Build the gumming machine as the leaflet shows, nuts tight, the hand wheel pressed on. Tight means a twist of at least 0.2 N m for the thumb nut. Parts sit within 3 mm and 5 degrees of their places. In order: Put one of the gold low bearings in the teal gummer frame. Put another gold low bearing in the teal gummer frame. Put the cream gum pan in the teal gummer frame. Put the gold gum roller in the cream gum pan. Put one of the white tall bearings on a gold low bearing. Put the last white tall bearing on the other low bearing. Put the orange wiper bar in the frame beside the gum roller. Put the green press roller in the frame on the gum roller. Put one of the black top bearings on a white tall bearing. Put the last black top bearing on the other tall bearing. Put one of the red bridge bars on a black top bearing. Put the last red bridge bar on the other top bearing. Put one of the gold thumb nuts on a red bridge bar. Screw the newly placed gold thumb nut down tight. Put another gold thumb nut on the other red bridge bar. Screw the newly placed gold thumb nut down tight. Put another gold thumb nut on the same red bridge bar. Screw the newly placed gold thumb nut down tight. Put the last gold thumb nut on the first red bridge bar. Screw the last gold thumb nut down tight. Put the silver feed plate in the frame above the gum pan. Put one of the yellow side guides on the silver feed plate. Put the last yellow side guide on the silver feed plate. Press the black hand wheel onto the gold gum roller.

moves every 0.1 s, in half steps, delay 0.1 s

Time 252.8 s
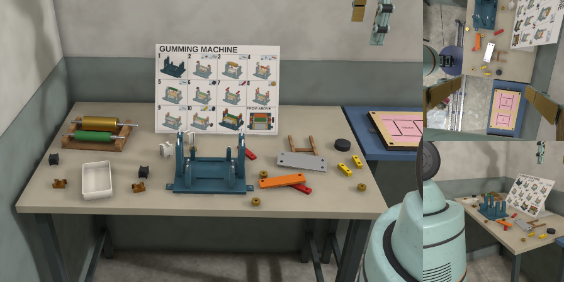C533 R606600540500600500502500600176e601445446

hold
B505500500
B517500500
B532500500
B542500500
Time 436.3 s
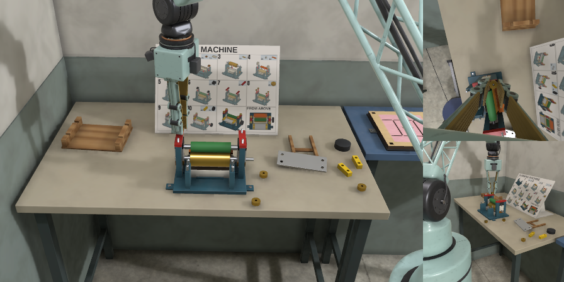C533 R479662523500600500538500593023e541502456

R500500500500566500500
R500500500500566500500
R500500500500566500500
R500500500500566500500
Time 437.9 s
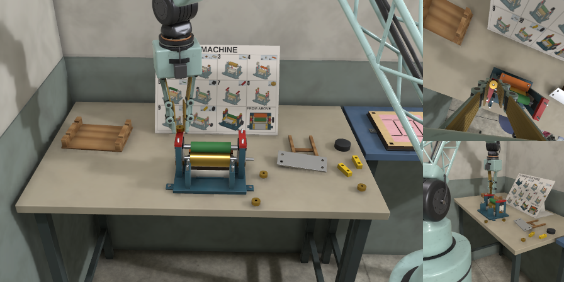C533 R479662523500600500598500517022e541502455

hold
hold
hold
hold
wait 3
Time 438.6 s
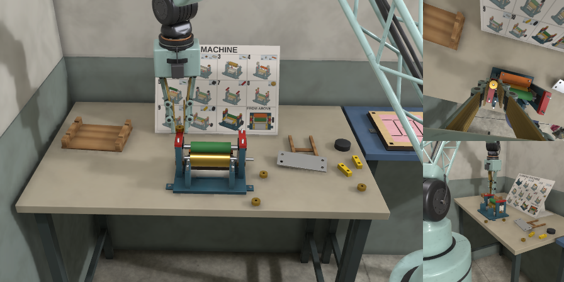C533 R479662523500600500600500509022e541502456

R500496500500522500500
R500496500500540500500
R500496500500548500500
R500498500500546500500
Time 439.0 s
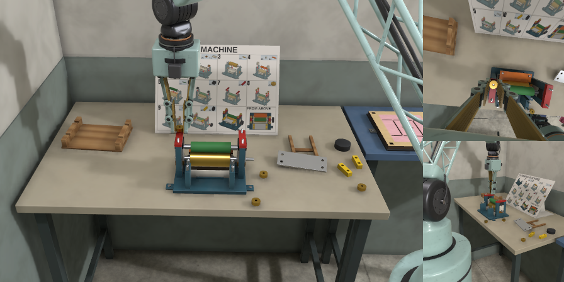C533 R479662523500600500600500491023e541502455

R500498500500530502500
hold
hold
R500498500500502500510
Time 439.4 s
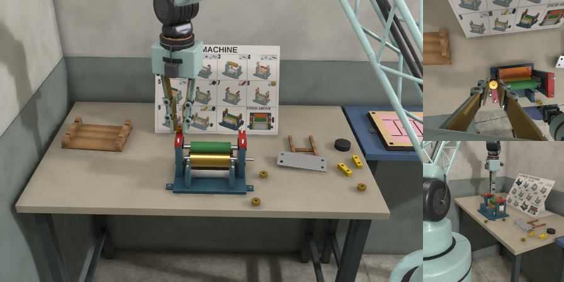C533 R479662523499600500597501474023e541502456

R500498500500502500509
hold
hold
R500498498
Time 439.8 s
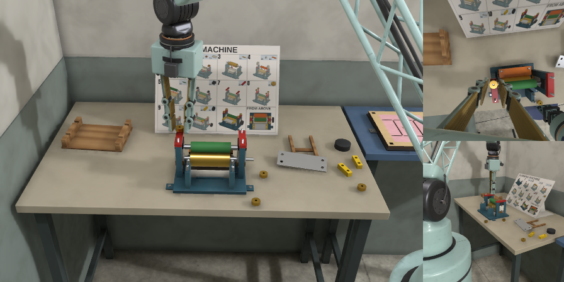C533 R479662523499600500596501474033e541502455

R500492498
R502482500
R504470500500496500500
R510464499500490500500
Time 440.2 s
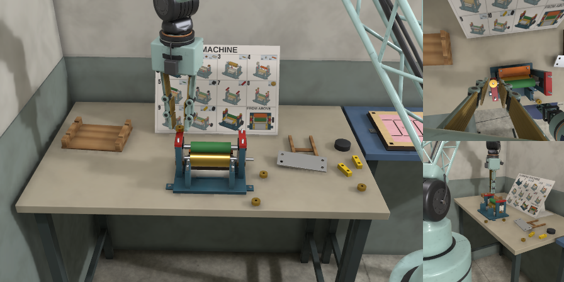C533 R480659523499600500596501474033e542501455

R529472494500476498500
R551490490500460498500
R567500488498444500500
R579498487498432500503
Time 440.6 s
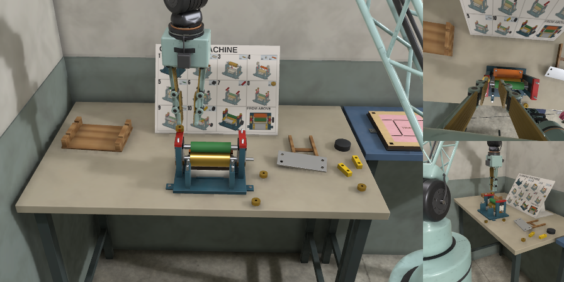C533 R488655521500600500600500497033e547497452

R586498485500430498500
R584500485500430498500
R582500485498430498500
R581500487498430496500
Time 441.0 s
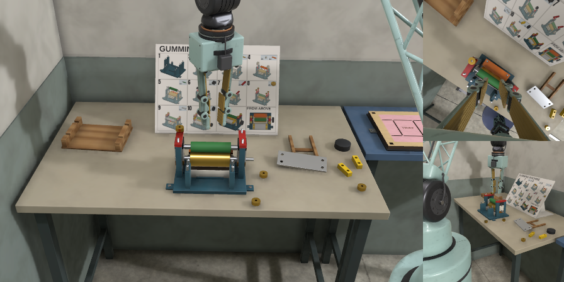C533 R506654518498600501587501550036e558490449

R584498485500430496500
R581498487500432498500
R581504487498432498503
R581510487498432496500
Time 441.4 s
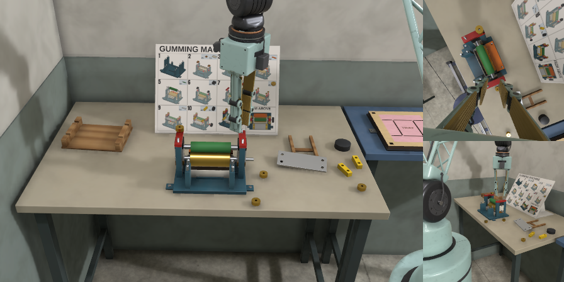C533 R524654515498600500549501587036e568485446

R573528486500438496500
R561552489500448496500
R543578494500464496500
R522594496500480496500
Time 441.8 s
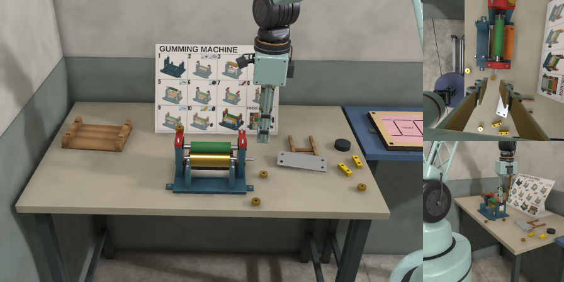C533 R539663512499600500507500600039e574484448

R508592499500492498500
R502578500500498498500
R502552500
R500528498
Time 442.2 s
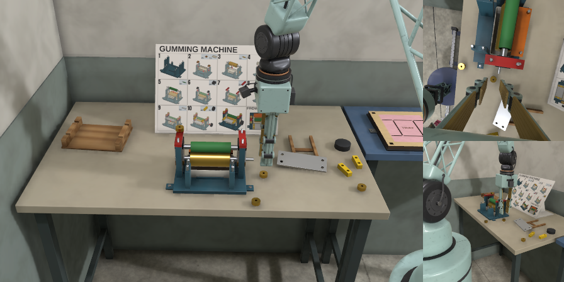C533 R542682512500600499501501600039e569493461

R500510498
hold
hold
hold
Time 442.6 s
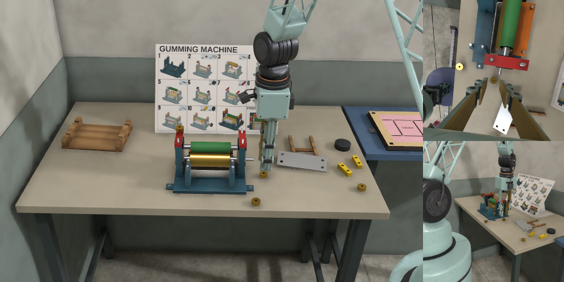C533 R542684511500600500501500600039e567495463

R500500500500494500500
R500500500500486500500
R498500500500476500500
R498502500500466500500
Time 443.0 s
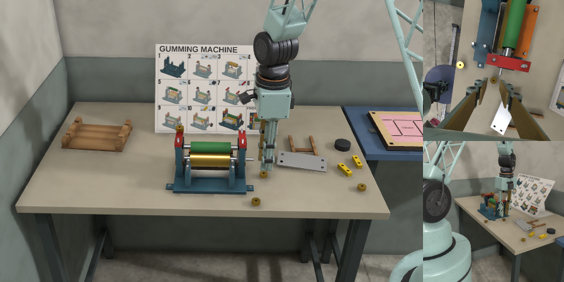C533 R541684511500600500493500600039e567495463

R500508500500472500500
R500516500500482500500
R500534500
R500548500
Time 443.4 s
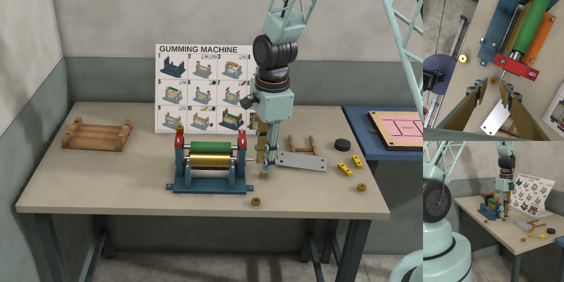C533 R541687511500600500475500597039e566496464

R500540502
R500524500502500500476
hold
hold
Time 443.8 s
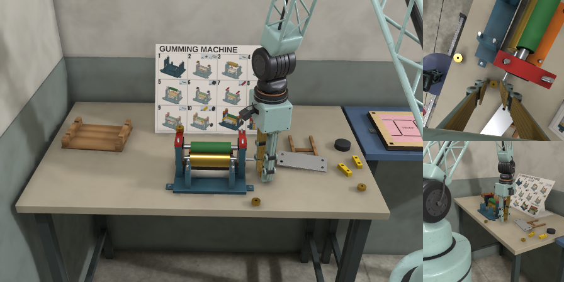C533 R541695511500600500475500597032e563501470

hold
R500500500
hold
hold
R500496500
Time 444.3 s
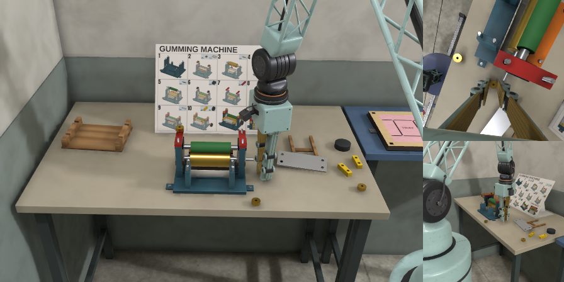C533 R541695511500600500475500597023e563501470

R500486500
R500466500
R500444500500498500500
R496420502498490500500
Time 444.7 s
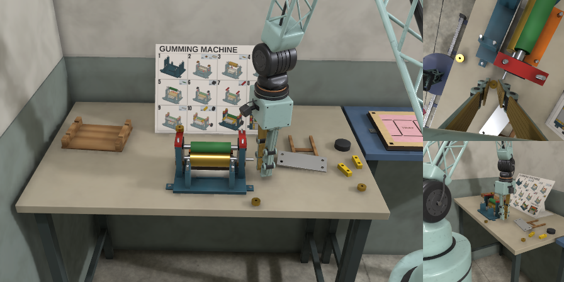C533 R541689512500600501475499597023e564499467

R492406505498482500500
R487400509498464500500
R481400512498448500500
R477402516498438500500
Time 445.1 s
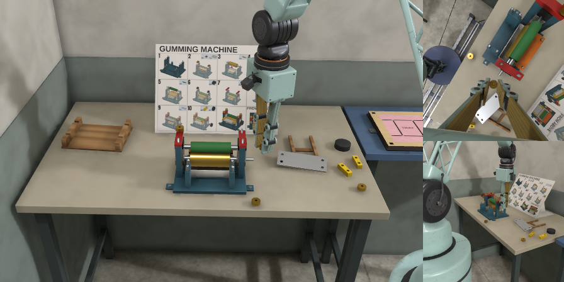C533 R539668513500600501455499589023e571488454

R473408516500432500500
R472428518500430500500
R473452516500430500500
R472476518498430500500
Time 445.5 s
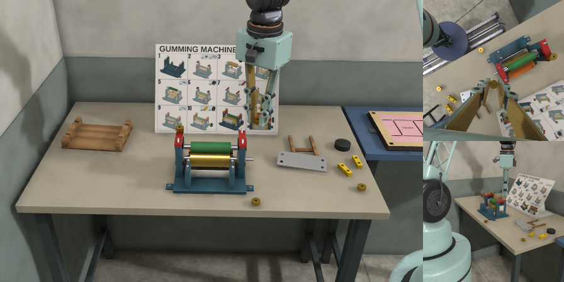C533 R534650516500600501416500555023e575482444

R472492518500430500500
R472500518500430500500
R475500514500434502500
R479502514502444502500
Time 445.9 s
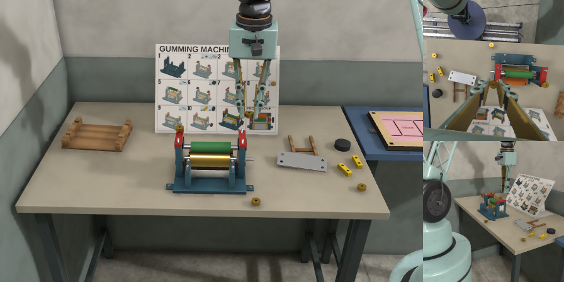C533 R528648520501600500400501504023e572483446

R483508511500458502500
R490522505500474502500
R496536502502488500500
R498536500
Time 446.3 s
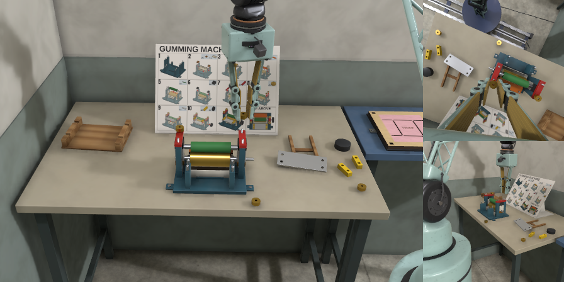C533 R525652522500600499403500476023e569486449

R500528500
R500516500500500502500
R500508500
hold
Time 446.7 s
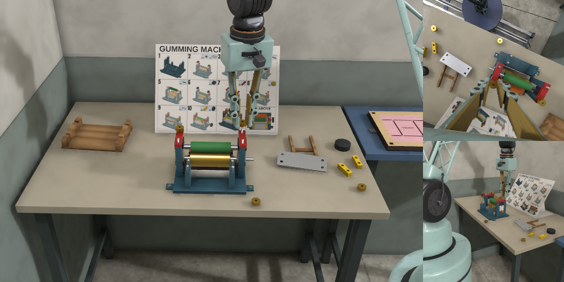C533 R524657522500600500403500475023e567488451

R500502500
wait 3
R500502500
R500506502
R500510502
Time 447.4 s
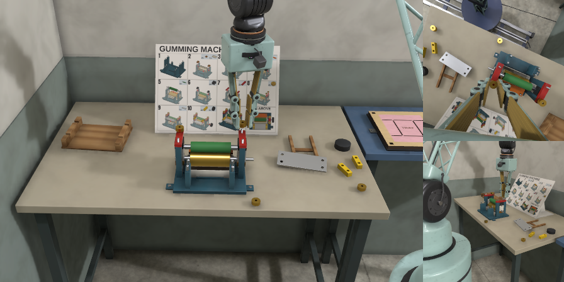C533 R524657522500600500403500475023e567488452

R500512500
R500510498
R500510500
R500510500
